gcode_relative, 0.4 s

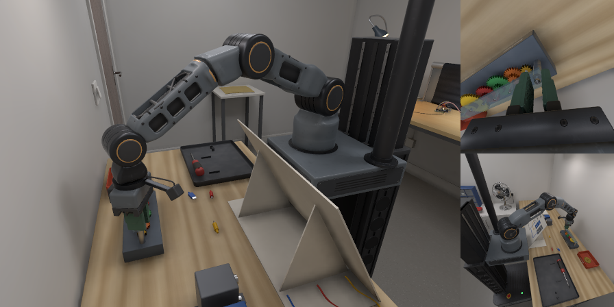R 621 185 98, 0 0 -100, 35 94 0, 16. Base. Camera 566 717 498, -26 -86 -43, -96 29 -1

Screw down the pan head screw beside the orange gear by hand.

G91 G1 X0.0 Y-0.1 Z0.0 A0.5 B-0.1 C51.6 S15.7
